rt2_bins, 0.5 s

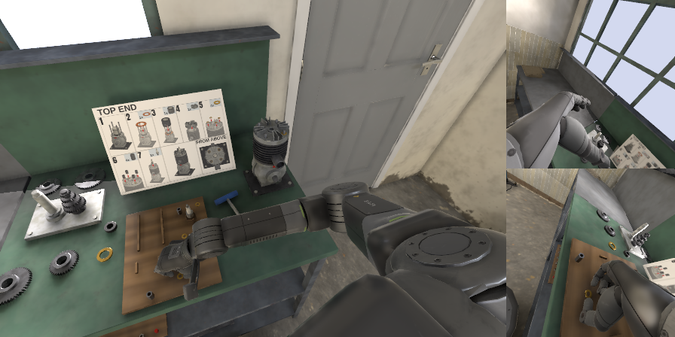R 373 -18 812, 0 0 -100, 63 77 0, 14, tips 17 27 106, 18 67 108, 6 43 74, -10 40 66, -21 39 59. L 281 353 1432, 71 -55 -43, -63 -78 -3, 96, tips 15 12 123, 21 -106 124, 4 -106 125, -13 -107 122, -28 -104 102. Base. Head -34 45. Camera 57 -43 1474, 58 -39 -71, -55 -83 0

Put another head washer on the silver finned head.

0 128 128 120 128 128 128 217 128 128 128 128 128 128 128 128 128 128 128 128 128 128 128 128 128 128 128 128 128 0 128 128 128 128 128 128 128 128 128 128 128 128 128 128 128 128 128 128 128 128
